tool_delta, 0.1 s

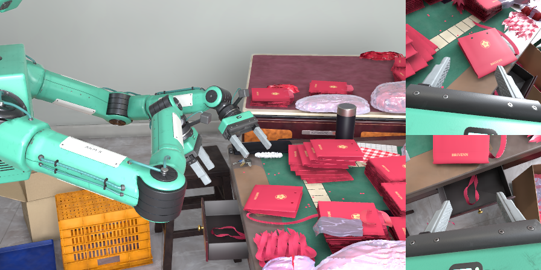R 1 694 1376, 53 85 -6, -11 0 -99, 80. L 145 681 1498, 53 53 -66, -79 1 -62, 80. Camera 1549, -1 39 92, 100 2 0

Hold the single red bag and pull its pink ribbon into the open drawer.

done
